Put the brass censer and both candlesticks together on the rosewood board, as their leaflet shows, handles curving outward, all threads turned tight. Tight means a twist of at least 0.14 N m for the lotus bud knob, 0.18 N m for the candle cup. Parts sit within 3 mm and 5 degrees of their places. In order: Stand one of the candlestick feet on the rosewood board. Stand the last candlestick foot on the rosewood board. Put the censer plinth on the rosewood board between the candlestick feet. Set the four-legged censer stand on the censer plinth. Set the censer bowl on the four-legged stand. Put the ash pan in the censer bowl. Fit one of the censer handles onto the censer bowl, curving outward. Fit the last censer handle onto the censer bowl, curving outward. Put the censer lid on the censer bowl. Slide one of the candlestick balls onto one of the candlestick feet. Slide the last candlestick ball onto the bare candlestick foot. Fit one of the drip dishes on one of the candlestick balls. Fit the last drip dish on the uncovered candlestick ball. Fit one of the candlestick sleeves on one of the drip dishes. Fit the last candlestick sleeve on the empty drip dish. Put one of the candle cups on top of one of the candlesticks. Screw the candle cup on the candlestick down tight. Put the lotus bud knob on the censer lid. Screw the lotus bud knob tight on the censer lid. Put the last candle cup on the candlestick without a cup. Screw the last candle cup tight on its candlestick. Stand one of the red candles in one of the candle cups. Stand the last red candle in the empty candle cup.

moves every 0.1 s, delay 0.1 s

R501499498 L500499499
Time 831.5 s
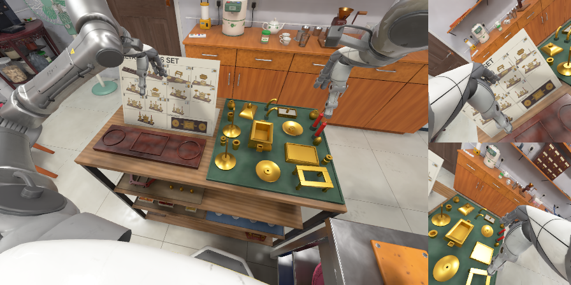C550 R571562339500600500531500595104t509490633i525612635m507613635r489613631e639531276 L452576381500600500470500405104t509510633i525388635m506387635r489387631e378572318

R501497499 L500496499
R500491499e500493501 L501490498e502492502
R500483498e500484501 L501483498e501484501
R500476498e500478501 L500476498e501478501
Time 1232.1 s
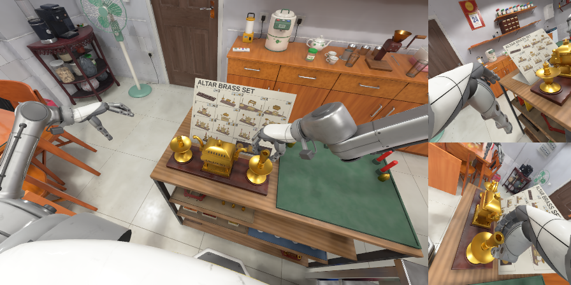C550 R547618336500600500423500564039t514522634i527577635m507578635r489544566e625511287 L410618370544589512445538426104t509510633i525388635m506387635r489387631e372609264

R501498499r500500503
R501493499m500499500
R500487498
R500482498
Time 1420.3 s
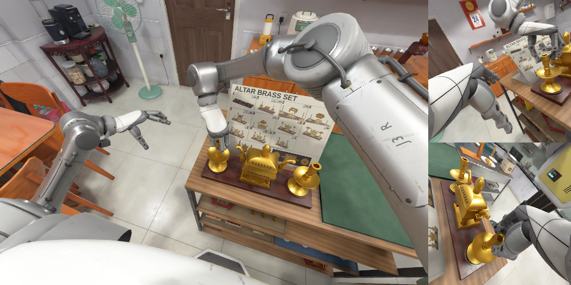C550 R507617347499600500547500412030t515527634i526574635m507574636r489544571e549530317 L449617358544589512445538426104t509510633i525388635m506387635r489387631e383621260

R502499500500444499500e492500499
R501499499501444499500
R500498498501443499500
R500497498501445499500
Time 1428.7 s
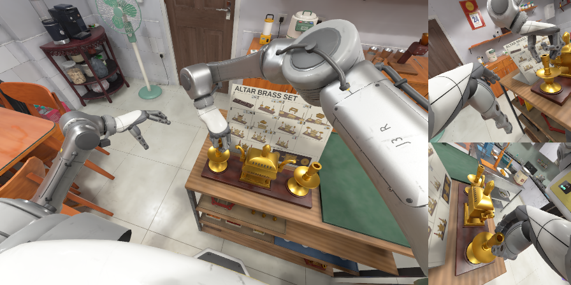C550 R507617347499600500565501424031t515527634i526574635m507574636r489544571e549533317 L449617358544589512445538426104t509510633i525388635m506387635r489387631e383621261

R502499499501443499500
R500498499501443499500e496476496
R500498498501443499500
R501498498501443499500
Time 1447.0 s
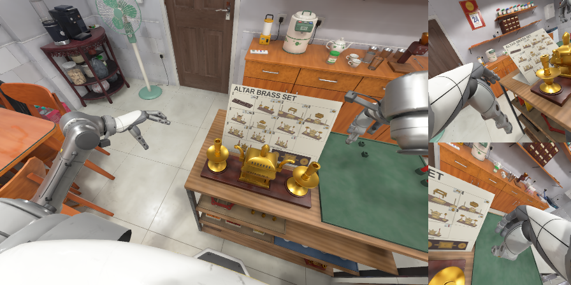C550 R613596337500600499569501572032t515527634i526575635m507575636r489544571e641504255 L448617358544589512445538426104t509510633i525388635m506387635r489387631e382621261

R556500493501504500500
R556500493500504499500
R555500494500504499500
R554499494501504500500
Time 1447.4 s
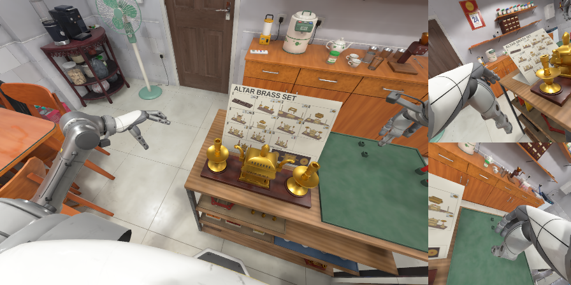C550 R636596334500600499573501568032t515527634i526575635m507575636r489544571e648510241 L448617358544589512445538426104t509510633i525388635m506387635r489387631e382621261

R554499493501504500500
R555499493500504499500
R556499493500504499500
R555499494501504499500
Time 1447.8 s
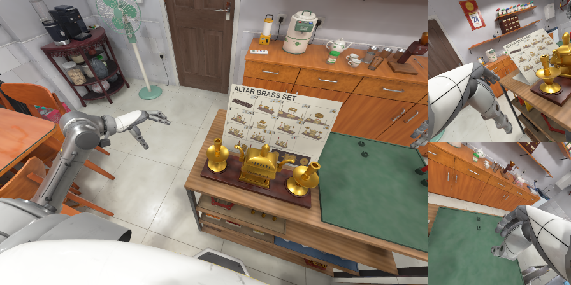C550 R660596332499600499577501564032t515527634i526575635m507575636r489544571e651513232 L448617358544589512445538426104t509510633i525388635m506387635r489387631e382621261

R554499494501504500500
R554499494500503499500
R554498494500504499500e500502505
R554499494501504499500e500502508
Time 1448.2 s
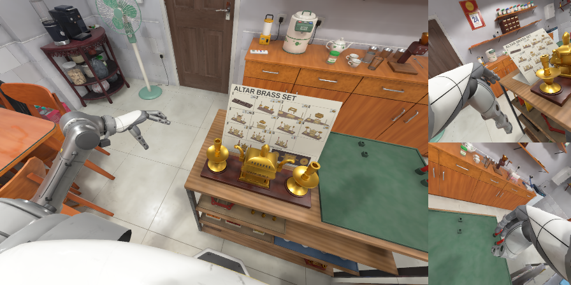C550 R684597329499600499580501560032t515527634i526575635m507575636r489544571e652515230 L448617358544589512445538426104t509510633i525388635m506387635r489387631e382621261

R554499494501504499500e500504512
R553502494500504499500e500507516
R548509495500504499500e501512520
R540518496501503499500e501514522
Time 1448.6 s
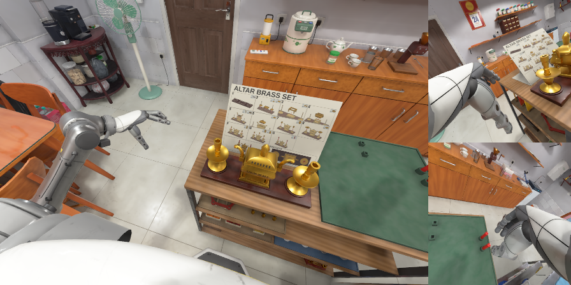C550 R707597327499600499583501555032t515527634i526575635m507575636r489544571e652517234 L448617358544589512445538426104t509510633i525388635m506387635r489387631e382621261

R529527497
R517532498
R507536499500501499500e503524513
R502537500e503526511
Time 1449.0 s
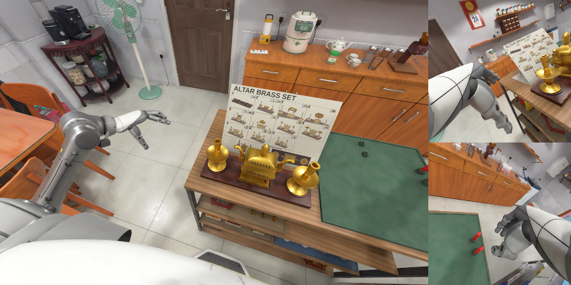C550 R719610325499600500585501553032t515527634i526575635m507575636r489544571e652523241 L448617358544589512444537426104t509510633i525388635m506387635r489387631e382621261

R499538500e502525511
R498536500e501523511
R498528499e500517509
R498520499
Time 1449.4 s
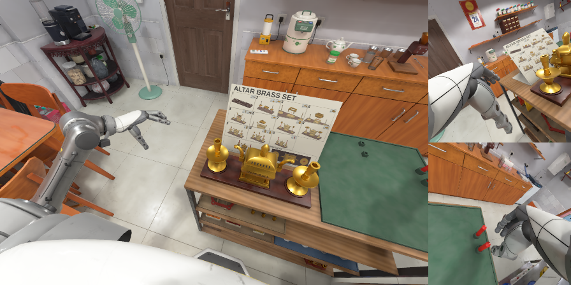C550 R719625325499600499585501553032t515527634i526575635m507575636r489544571e653533245 L448617358544589512444537426104t509510633i525388635m506387635r489387631e382621261

R498511499
R499504499
hold
hold
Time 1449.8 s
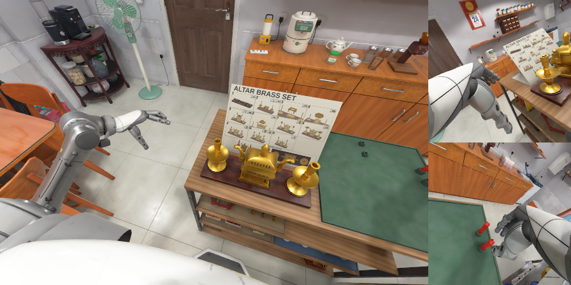C550 R719630325499600500585501553032t515527634i526575635m507575636r489544571e653537247 L448617358544589512444537426104t509510633i525388635m506387635r489387631e382621261

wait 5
R497498500
hold
hold
hold
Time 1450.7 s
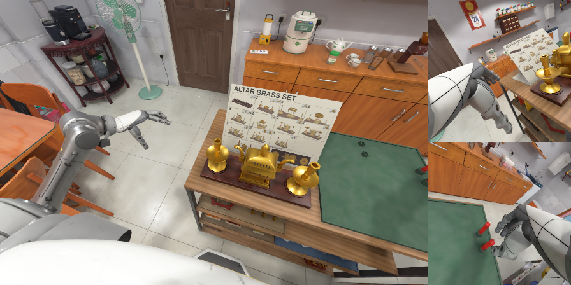C550 R718630326499600500585501553032t515527634i526575635m507575636r489544571e653537247 L448617358544589512444537426104t509510633i525388635m506387635r489387631e382621261

R498507500
R498514501501501499500
R499516501
R499513499
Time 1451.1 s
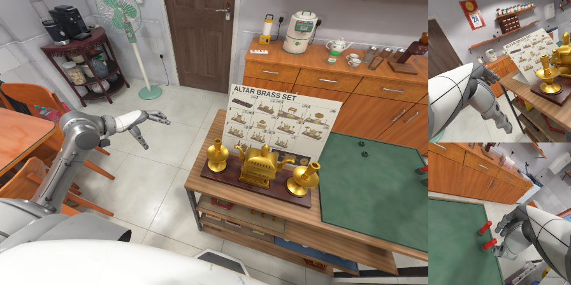C550 R718633326500600500585500552032t515527634i526575635m507575636r489544571e653539248 L448617358544589512444537426104t509510633i525388635m506387635r489387631e382621261

R499510499
R499508499
R499505499
R499502499
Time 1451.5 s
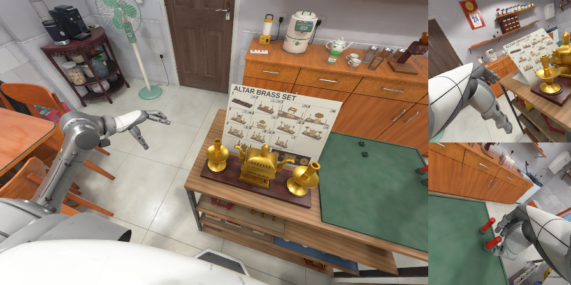C550 R718639326500600500585500552032t515527634i526575635m507575636r489544571e653543249 L448617358544589512444537426104t509510633i525388635m506387635r489387631e382621261

hold
hold
hold
Rt501504500i500497500m500496500
Rt501506500i500496500m500494500
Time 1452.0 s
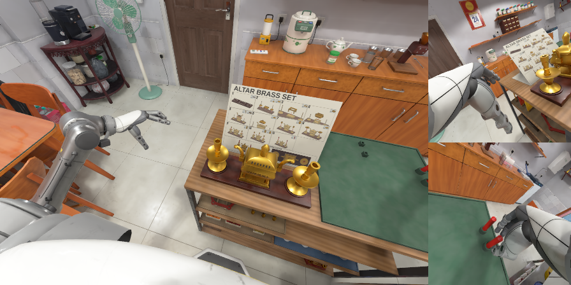C550 R718639326500600501585500552032t515527634i526575635m507575636r489544571e653543249 L448617358544589512444537426104t509510633i525388635m506387635r489387631e382621261

Ri500495500
Rt501504500i500495500m500494500
Rt501504500i500495500m500494500
Rt501504500i500495500m500494500
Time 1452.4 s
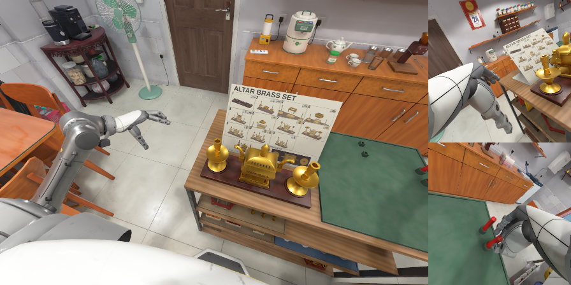C550 R718639326500600501585500552019t516533634i526569635m507567636r489544571e653543249 L448617358544589512444537426104t509510633i525388635m506387635r489387631e382621261

Rt501504500i500495500m500494500
Rt501504500i500495500m500494500
Rt500499500i500495500m500499499
Ri500495500
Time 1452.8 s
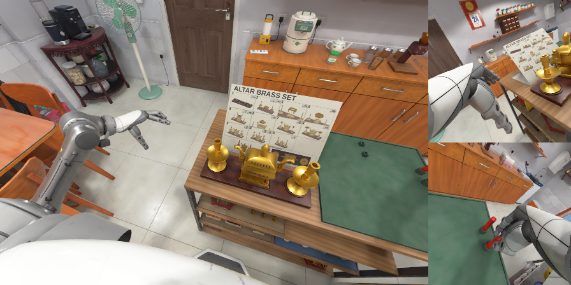C550 R718639326500600501585500552010t516536635i526563635m507562637r489544571e653543249 L448617358544589512444537426104t509510633i525388635m506387635r489387631e382621261

Ri500495500
Rt500501500i500494500
Rt501506498i499499499m500498499
Rt501510498i499499499m500497499r500500497
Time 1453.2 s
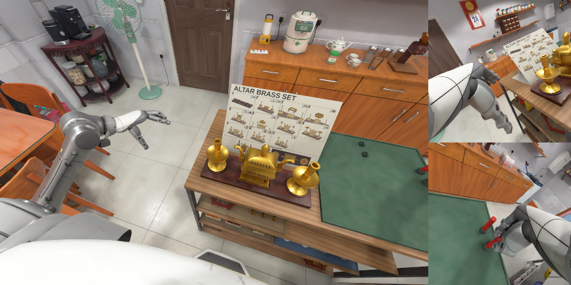C550 R718639326500600501585500552010t516534635i526558636m507562635r489544571e653543249 L448617358544589512444537426104t509510633i525388635m506387635r489387631e382621261

Rt501508498i499500499
Rt500506499i499497499r500500497
R498498499t500506498i499496498m500496498r500500497
R498496499t500507498r500500497
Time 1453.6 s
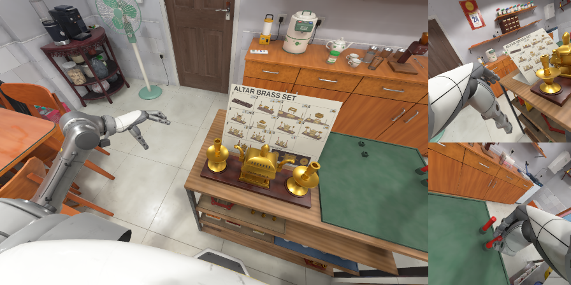C550 R718639326500600501585500552008t516537634i526559636m507562635r489544568e653543249 L448617358544589512444537426104t509510633i525388635m506387635r489387631e382621261

R499493499t500507498r500500497
R499490499t500508498r500501497
R498486500
R498481500t500507498r500501497e499487501
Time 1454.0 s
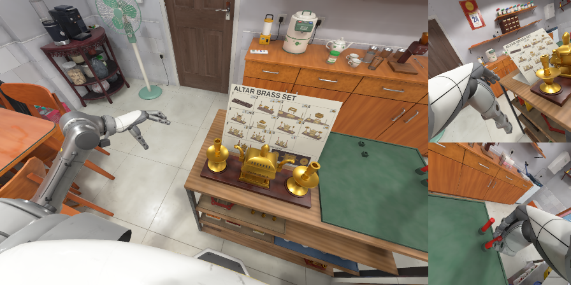C550 R718637326500600501585500552007t516537634i526559635m507562635r489544564e653542248 L448617358544589512444537426104t509510633i525388635m506387635r489387631e382621261

R499481499t500507498r500501498
R499484499t500507498r500501498
R499490499t500507498r500501499
R499494499t500507498
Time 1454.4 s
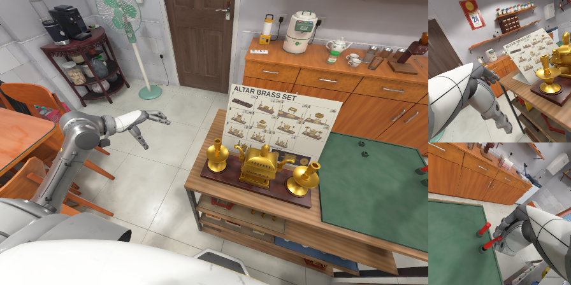C550 R718630326500600501585499552007t516537634i526559635m507562635r489546561e653537247 L448617358544589512444537426104t509510633i525388635m506387635r489387631e382621261

Rt500507498
R499498499t500507498
Rt500507498
Rt500507498
Rt500507498m500496499
Rt500507498
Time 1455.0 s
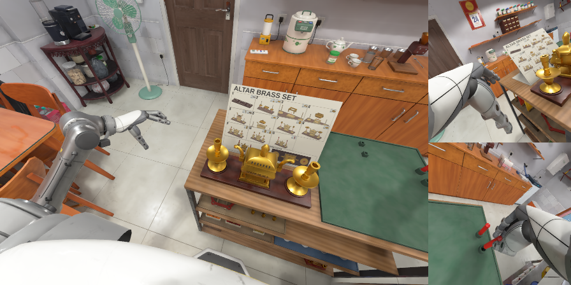C550 R718629326500600501585500552007t516537634i526559635m507562635r489546561e653536246 L448617358544589512444537426104t509510633i525388635m506387635r489387631e382621261

Rt500507498
R499493499t500507498i499497499
R499482499t499507498m499495498
R498467499t499507498
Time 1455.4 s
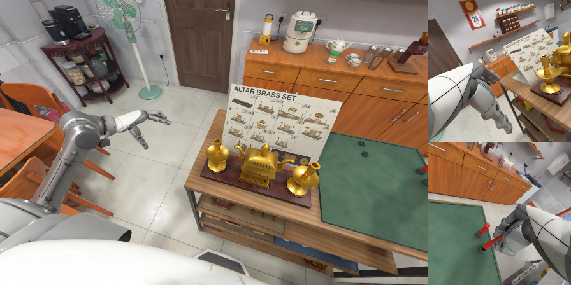C550 R718628326500600501585500552008t516537634i525559635m507562635r489546561e653534245 L448617358544589512444537426104t509510633i525388635m506387635r489387631e382621261

R498454499t499507498
R498446499t499508498
R499444499t499509498i499496499e496474491
R495444500499499500500t499510497m500494497r500501499
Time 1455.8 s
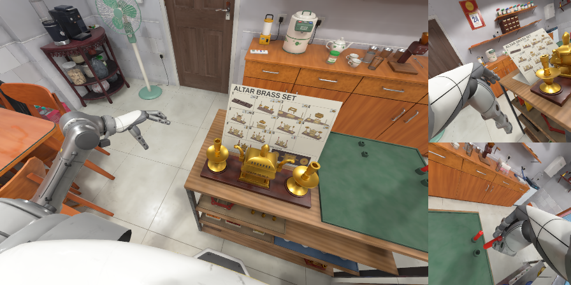C550 R718611326500600501585499552007t516537634i525559635m506562635r489546561e653527241 L448617358544589512444537426104t509510633i525388635m506387635r489387631e382621261

R488445501499498500500t499510497i499495498
R475453501499496500500t499510497
R461464502500493500500t499510497
R450478503499492500500t499510497e498487482
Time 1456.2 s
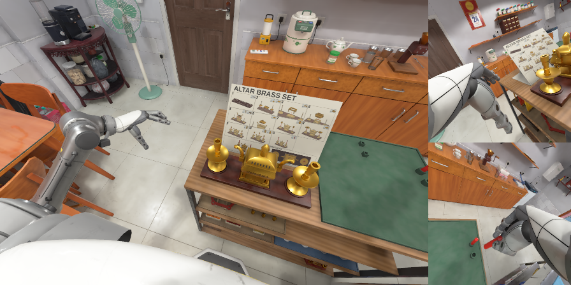C550 R713590327501600501584499555007t516537634i525559635m506561635r489547560e652518234 L448617358544589512444537426104t509510633i525388635m506387635r489387631e382621261

R445490505499491501500t499510497e498490487
R443498506499491501500t499510497i499496499e498493490
R443501505499491501500t499510497
R442500505500490501500t499510497
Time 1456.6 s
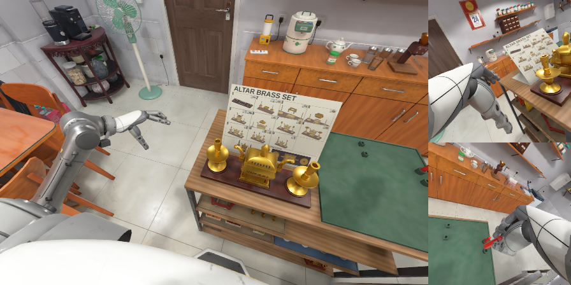C550 R692584329501600500576499565007t516537634i525559635m506561635r489547560e651514227 L448617358544589512444537426104t509510633i525388635m506387635r489387631e382621261

R442499504500490501500t499510496
R442500504499490501500t498510496
R443500505499490501500t498510497
R443501505499491501500t498510497e498495509
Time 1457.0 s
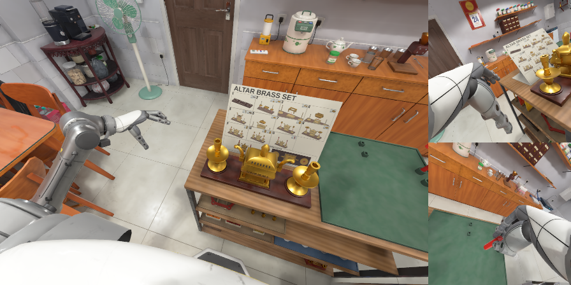C550 R668584331502600500566499575007t516537634i525559635m506561635r489547560e651513224 L448617358544589512444537426104t509510633i525388635m506387635r489387631e382621261

R442500505500491501500t498510497e497493512
R442500505500490501500t498510497
R443500504500490501500t498510497
R443500504499490501500t498510497
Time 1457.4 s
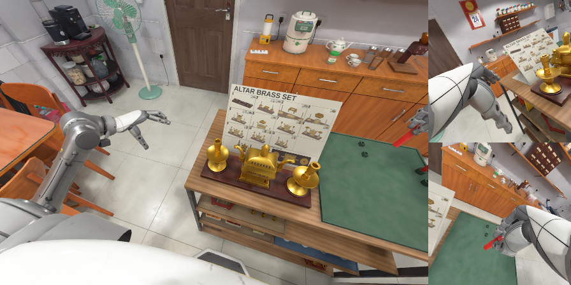C550 R644584334501600500556499583007t516537634i525559635m506561635r489547560e651511228 L448617358544589512444537426104t509510633i525388635m506387635r489387631e382621261

R443500505499491500500t498510497
R443500505500491500500t498510497e494493526
R443499505500490501500t498510497e492492528
R444499504500490501500t497510497e491493530
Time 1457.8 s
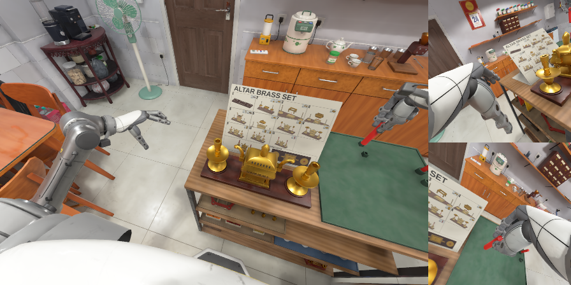C550 R620584336502600500544499590007t516537634i525559635m506561635r489547560e649509237 L448617358544589512444537426104t509510633i525388635m506387635r489387631e382621261

R444500504500491501500t497510497e489494533
R444499504500491500500t497510497e487494535
R445499504500491500500t497510497e484494537
R444499504499490500500t497510497e483494538
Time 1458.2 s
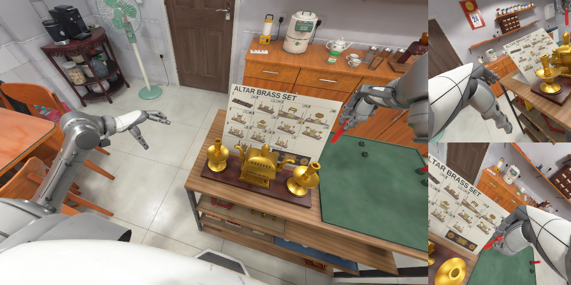C550 R596584339502600500531500595007t516537634i525559635m506561635r489547560e645506250 L448617358544589512445537426104t509510633i525388635m506387635r489387631e382621261

R444499504499490501500t497510497e480495539
R445500504500491501500t497510497e477495538
R445500504501491500500t497510497e475495538
R445499503500491500500t497510497e472496538
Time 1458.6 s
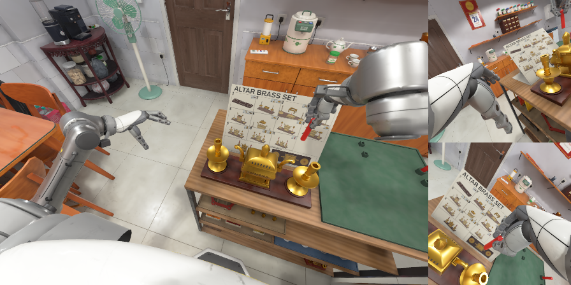C550 R572584341502600499518500598007t516537634i525559635m506561635r489547560e636504267 L448617358544589512445537426104t509510633i525388635m506387635r489387631e382621261

R445499503500491501500t497510497e471496536
R445499504500490501500t496510497e466498536
R445499504500490500500t496510497m500494497e465498534
R445499504500491500500t496510497e463498532
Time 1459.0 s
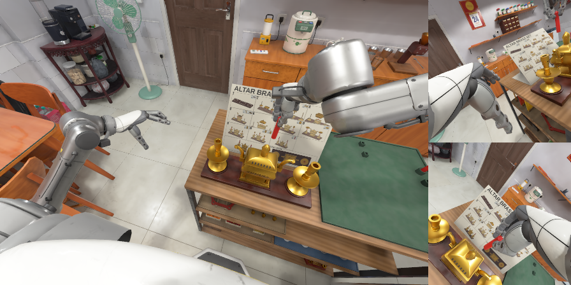C550 R549585343503600499504501600007t516537634i525559635m506561635r489547560e623501282 L448617358544589512445537426104t509510633i525388635m506387635r489387631e383621261

R445499504501491501500t496510497e462499530
R445499504501490501500t496510497e460501528
R446499503500490500500t496510497e460501525
R451504503500492500500t496510497e462506523
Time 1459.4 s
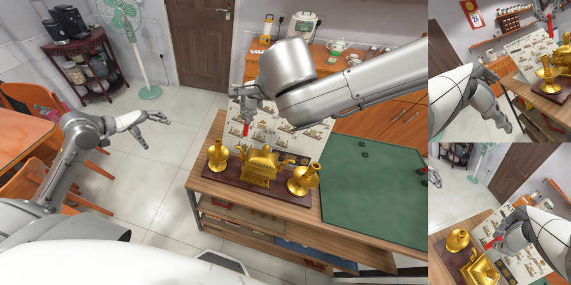C550 R525585346503600500490501599007t516537634i525559635m506561635r489547560e606500296 L448617358544589512445537426104t509510633i525388635m506387635r489387631e383621261

R459512502501493501500t496510497e467514522
R473518501501495501500t496510497e478518518
R488519500t496510497e490517512
R498514499t496510497
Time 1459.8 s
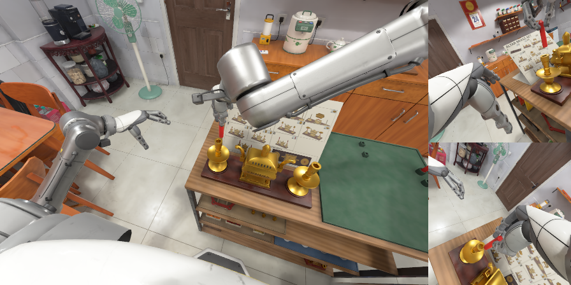C550 R507590347504600500479501598007t516537634i525559635m506561635r489547560e592505305 L449617358544589512445537426104t509510633i525388635m506387635r489387631e383621261

R501508498t497507498i500498499m500496498
R501503498500500501500t497507498
Rt497507498
Rt497507498m500495498
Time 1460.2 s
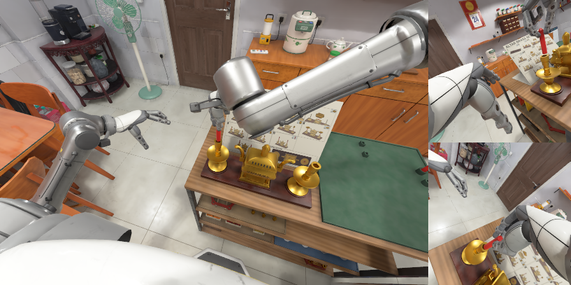C550 R506593347503600500479501598007t516537634i526559635m507562635r489547560e591507306 L448617358544589512445537426104t509510633i525388635m506387635r489387631e383621261

Rt497507498
Rt497507498
Rt497507498
Rt497507498
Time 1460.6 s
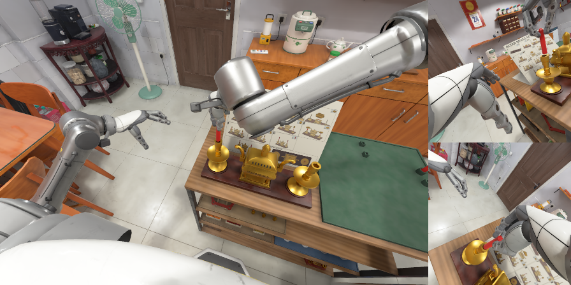C550 R506593347503600500479501598007t516537634i526559635m507562635r489547560e592508306 L448617358544589512445537426104t509510633i525388635m506387635r489387631e383621261

Rt497507498r500499501
Rt497507498
Rt497507498
Rt497507498
R502499498t497507498
R503500498t497507498
Rt497507498
Rt497507498
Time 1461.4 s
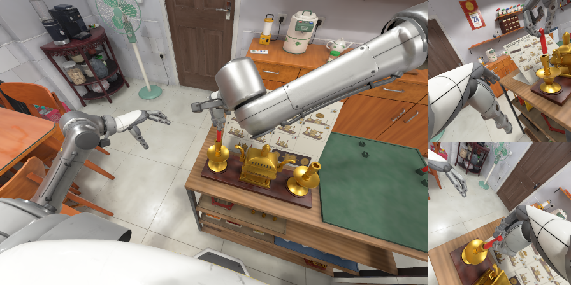C550 R507594347503600500479501598007t516537634i526559635m507562635r489546561e592508306 L449617358544589512445538426104t509510633i525388635m506387635r489387631e383621261

Rt497507498
Rt497507498
R500501500501500500500t497507498
R500504501t497507498
R501505500501500500500t497507498
R501505499t497507498
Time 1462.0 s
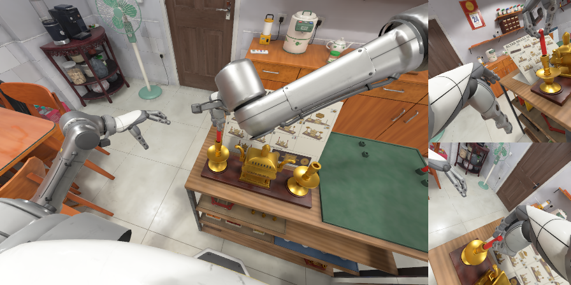C550 R507595348503600500479500598007t516537634i526559635m507562635r489546561e592509307 L448617358544589512445538426104t509510633i525388635m506387635r489387631e383621261

R501504499t497507498
R501504499t497507498
R501504499t497507498
R501504499t497507498
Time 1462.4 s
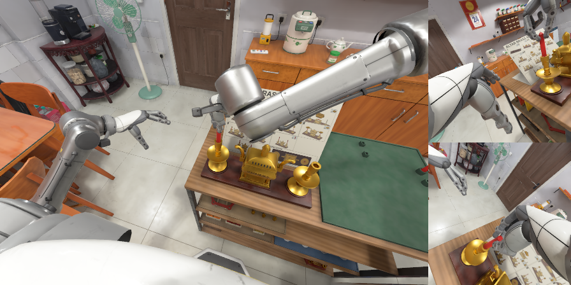C550 R507597348503600501479500598007t516537634i526559635m507562635r489546561e592511308 L449617358544589512445538426104t509510633i525388635m506387635r489387631e383621261

R501504499t497507498
R500505498t497507498
R500505498t497507498
R501505499t497507498
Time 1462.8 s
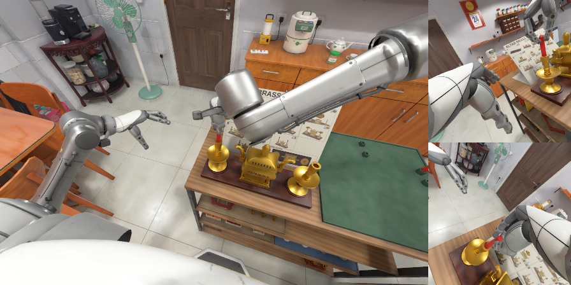C550 R507599348503600501479500598007t516537634i526559635m507562635r489546561e592513308 L448617358544589512445537426104t509510633i525388635m506387635r489387631e383621261

R501503499t497507498
R501502498t497507498
R501501498t497507498
Rt497507498
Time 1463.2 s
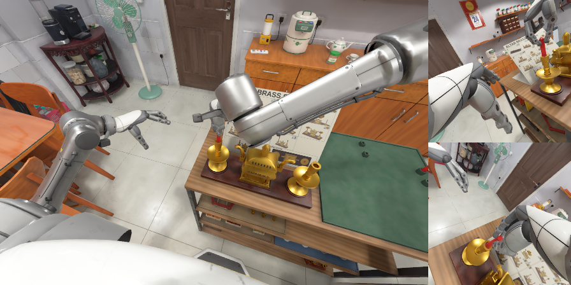C550 R507601348503600501479500598007t516537634i526559635m507562635r489546561e592514309 L448617358544589512445538426104t509510633i525388635m506387635r489387631e383621261

Rt497508498m500494497r500501499
Rt498510497i499497499
Rt498510497m499493497
Rt498510497
Rt498508498m499495498
Rt499503499i500499499m500498499
